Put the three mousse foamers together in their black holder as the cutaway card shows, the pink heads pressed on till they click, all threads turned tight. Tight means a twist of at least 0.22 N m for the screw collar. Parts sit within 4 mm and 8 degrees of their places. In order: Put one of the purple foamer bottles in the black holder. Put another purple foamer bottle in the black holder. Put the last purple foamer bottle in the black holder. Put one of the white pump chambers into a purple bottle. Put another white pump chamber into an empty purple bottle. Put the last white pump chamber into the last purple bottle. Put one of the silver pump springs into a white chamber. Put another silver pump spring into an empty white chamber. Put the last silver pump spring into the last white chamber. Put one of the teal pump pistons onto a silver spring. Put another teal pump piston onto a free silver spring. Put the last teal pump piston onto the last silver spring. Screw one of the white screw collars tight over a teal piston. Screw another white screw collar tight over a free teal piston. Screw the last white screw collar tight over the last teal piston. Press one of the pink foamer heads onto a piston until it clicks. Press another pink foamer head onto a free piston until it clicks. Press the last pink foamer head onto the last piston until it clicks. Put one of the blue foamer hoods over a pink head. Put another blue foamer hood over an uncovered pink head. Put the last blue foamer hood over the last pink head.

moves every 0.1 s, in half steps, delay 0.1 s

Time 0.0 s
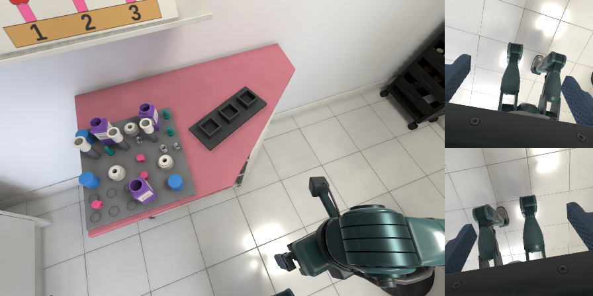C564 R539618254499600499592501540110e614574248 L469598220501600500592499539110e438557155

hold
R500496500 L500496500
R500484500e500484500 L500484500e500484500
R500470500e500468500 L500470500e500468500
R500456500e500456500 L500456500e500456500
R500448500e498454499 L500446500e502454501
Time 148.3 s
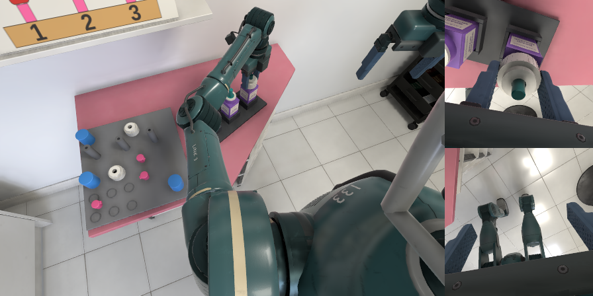C564 R588588338499600500600501503110e655543306 L522645385501600500575499566046e485606322

L502504501501598498500
L502504501501598498500
L500502500502596497500
L500502500502596497500
L502504501501598498500
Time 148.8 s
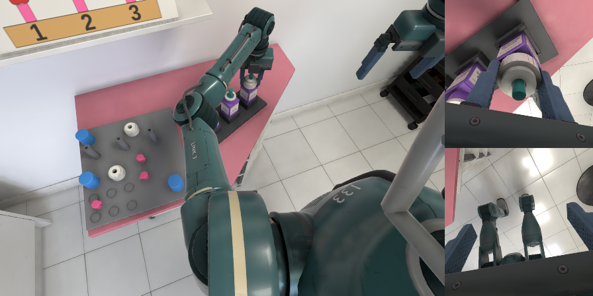C564 R588588338499600500600501503110e655543306 L522645385501600500599499485046e484604323

L502504501501598498500
L500504500501598498500
L500502500501596498500
L500502500500596500500
L500504500500598500500
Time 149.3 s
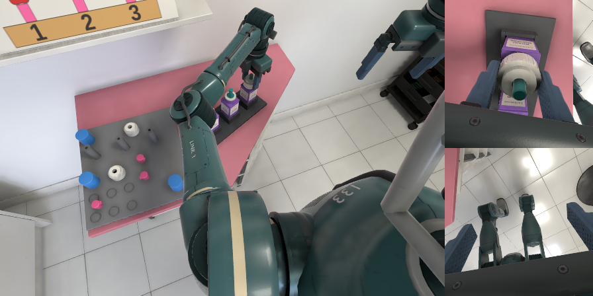C564 R588588338499600500600501503110e655543306 L522645385501600500552500415046e482602323

L500504500501596498500
L500502500501596498500
L500502500503598500500
L500502500503598500500
L500502500503598500500
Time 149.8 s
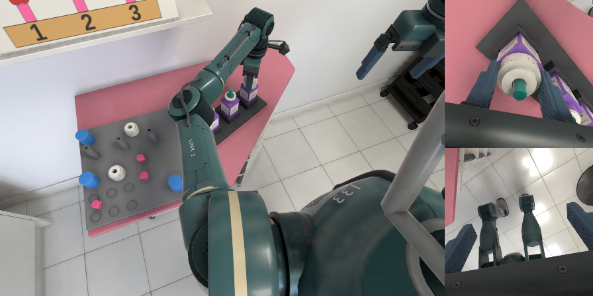C564 R588588338499600500600501503110e655543306 L522645385501600500468500405046e482600323

L500504503501596498500
L500502503501596498500
L502502501503598500500
L500502500503598500500
L500504500501598498500
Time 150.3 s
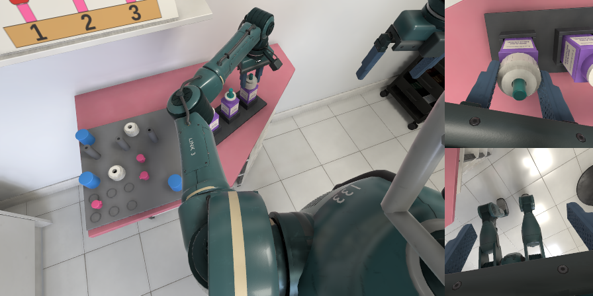C564 R588588338499600500600501503110e655543306 L522646385501600500407501464046e481599324

L500502500501596498500
L502502501501586498510
L502502501501550498508
L500502500
L498500499500502500500
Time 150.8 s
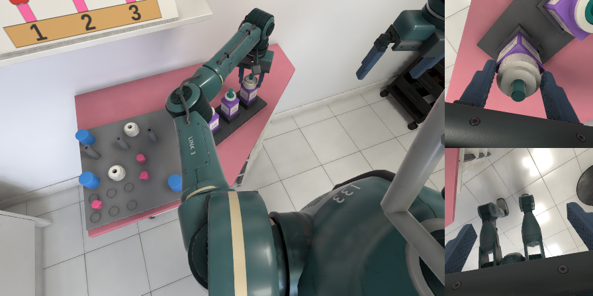C564 R588588338499600500600501503110e655543306 L522646385501600500404501528054e481598324

L500496500500488500500
L500496500500452500500
L500496500498420499500
L500500500498404499500
L502500501499400502500
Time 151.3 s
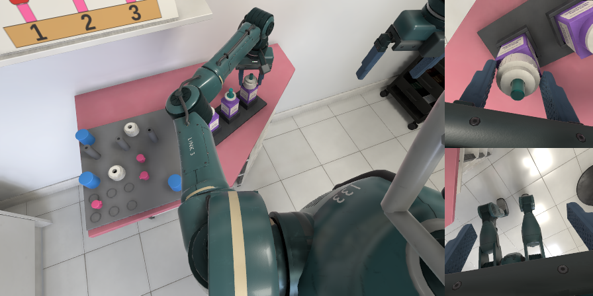C564 R588588338499600500600501503110e655543306 L522645385502600500401502490054e481598323

L500502500499400502500
L500500500497402500500
L500500500498402499500
L501500498500400500500
L501500498499400502500
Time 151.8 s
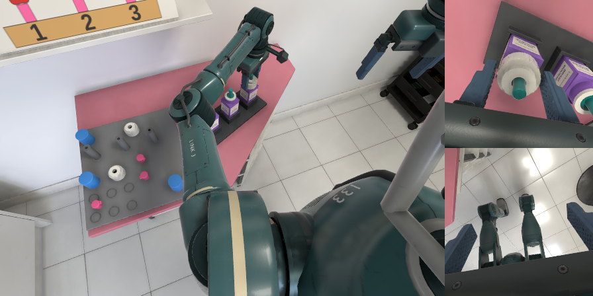C564 R588588338499600500600501503110e655543306 L522645385502600500446501416054e482601323

L500500500497402500500
L499500502498400499500
L500502500500400500500
L501500498499400502500
L503500500497402500500
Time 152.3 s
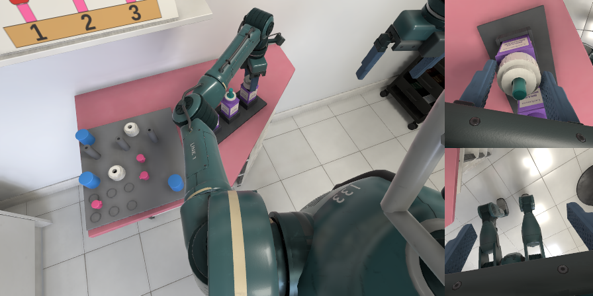C564 R588588338499600500600501503110e655543306 L522645385501600501532500405054e483604323

L500500500497402500500
L500502500497400500500
L500500500499402502500
L501500498500402500500
L501500498500402500500
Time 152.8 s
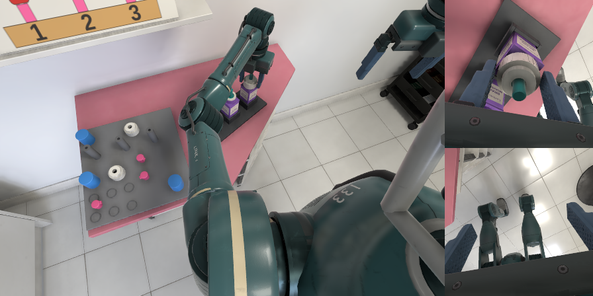C564 R588588338499600500600501503110e655543306 L522645385501600500594499465054e486607322

L500500500497402500500
L500500500497402500500
L500502500499400502500
L500500500500400500500
L502500501500400500500
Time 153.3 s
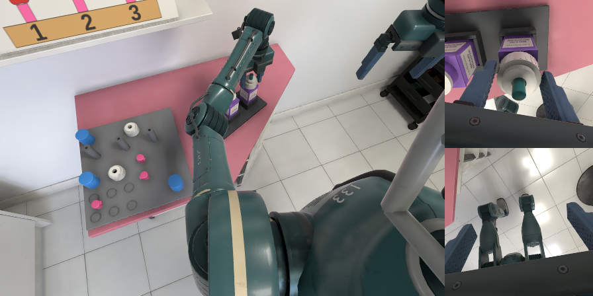C564 R588588338499600500600501503110e655543306 L522645385501600500586499551054e489611321

L503500500497402500500
L501500498497402500500
L500500500499400502500
L500500500499402502481
L500500500500426500500
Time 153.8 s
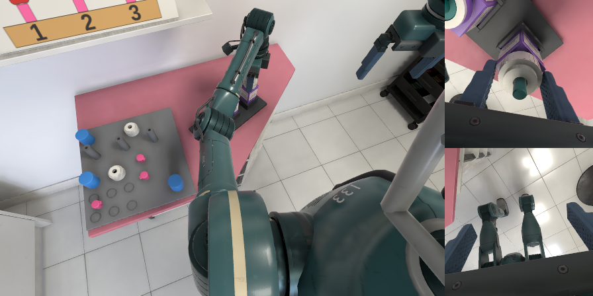C564 R588588338499600500600501503110e655543306 L522645385501600500505500600051e495615320

L500500500500464500500
hold
L500502500
L500504500
L500504500500500500500
L500506500
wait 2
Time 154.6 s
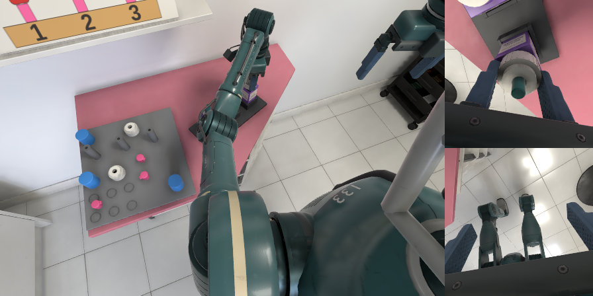C564 R588588338499600500600501503110e655543306 L522645385501600500489500599046e496615320

L500504500500510500500
L500504500500542500500
L500504500500576500500
L498504499503596500500
L499504502503600500500
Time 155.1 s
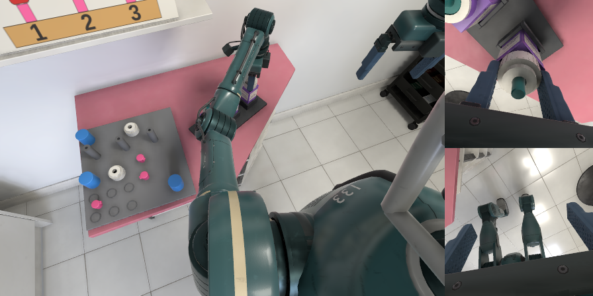C564 R588588338499600500600501503110e655543306 L522645385501600499525500597046e495614320

L499504502503600500500
L499504502501598498500
L499504502502598497500
L500502503502592497500
L500502503504568498500
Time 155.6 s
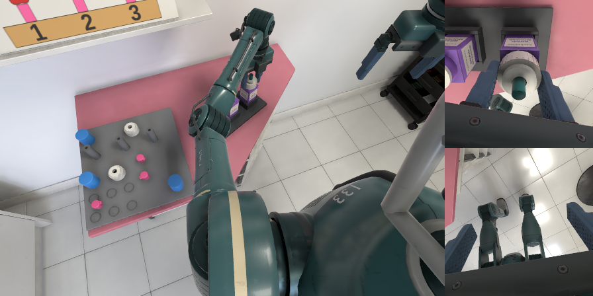C564 R588588338499600500600501503110e655543306 L522645385501600499590499543046e491612321

L502504501503544500500
L502502501501532498500
L502502501500528497500
L502504501500528497500
L502504501501528498500
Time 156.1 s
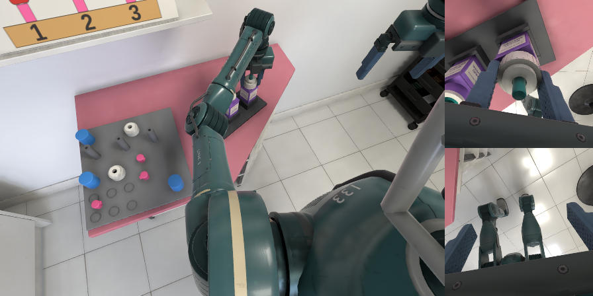C564 R588588338499600500600501503110e655543306 L522645385501600500600500508046e489611321

L502502501501528498500
L502502501501528498500
L502504501501528498500
L502504501501528498500
L502502501500528497500
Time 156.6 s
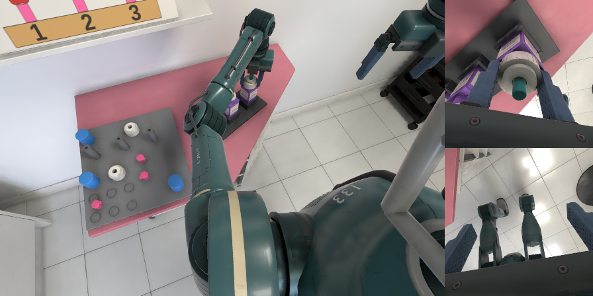C564 R588588338499600500600501503110e655543306 L522646385500600500599500483046e489610322

L502504501500528497500
L504504501500530497500
L503502500501528498500
L503502500501522498500
L503502500501516498500
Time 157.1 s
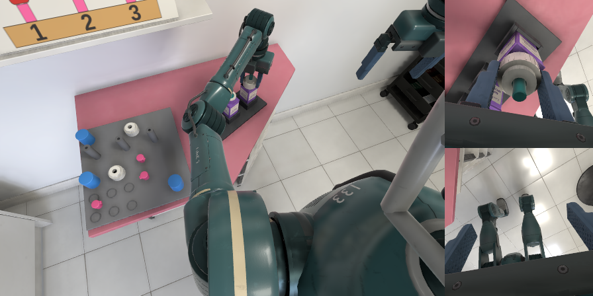C564 R588588338499600500600501503110e655543306 L522646385500600500592500461046e488609322

L503504500500512497500
L500500500500496500500
hold
hold
hold
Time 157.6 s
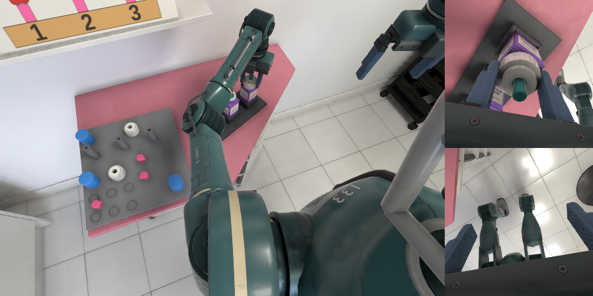C564 R588588338499600500600501503110e655543305 L522646385500600500591500459046e488609322

hold
L500500500500500500511
hold
hold
hold
L498482499
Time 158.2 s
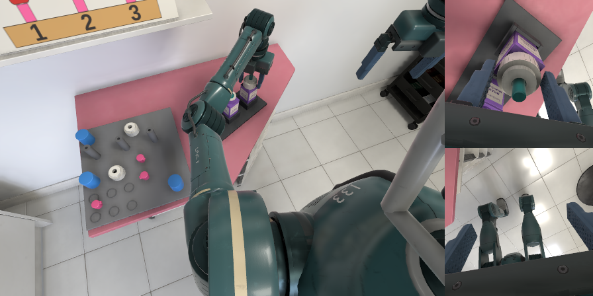C564 R588588338499600500600501503110e655543306 L522646385500600500591500459057e488609322

L496450499500498500500
L479428488500494500503e468464505
L451432468500490500500e427462495
L423454452500486500500e395474478
L411480442498486499500e383480463
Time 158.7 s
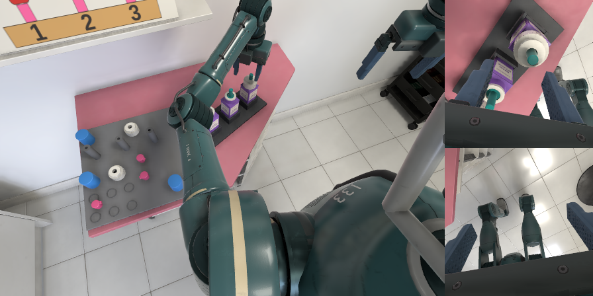C564 R588588338499600500600501503110e655543306 L515633381500600501593500464060e480604322

L406496438498486499500e381476451
L406502435497486500500e384468440
L404502434497486500500e393460435
L403502435498486499500e402470424
L405500437498486499500e416484420
